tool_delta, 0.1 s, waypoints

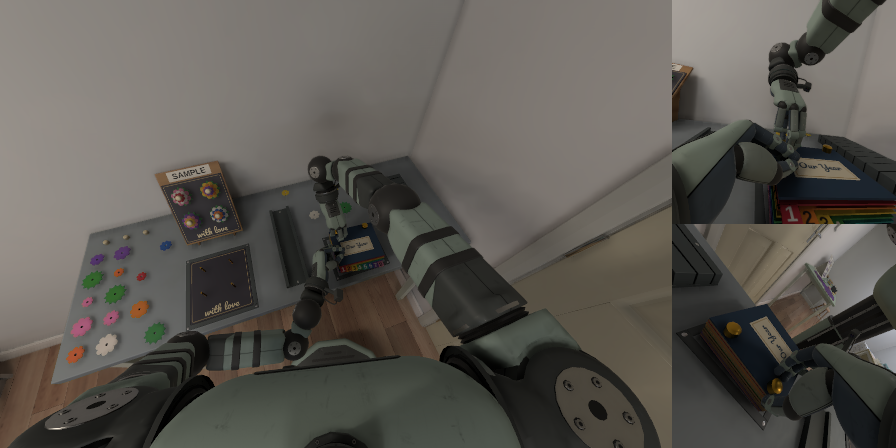R 6 623 371, 0 100 0, 36 0 -93, 28, tips 13 19 105, 20 59 105, 6 60 105, -8 34 56. L 16 622 300, 73 37 58, 50 30 -82, 0, tips 12 -36 103, 20 -41 105, 6 -45 106, -9 -35 50. Base. Head -6 57. Camera 685, 0 84 54, 100 0 0

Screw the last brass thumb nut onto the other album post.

R500501500500500496499t499500499i500500500m500500500r500500500 L498501501500500501501t501497499i500501500m499505498r500500499 B500500500 E499499
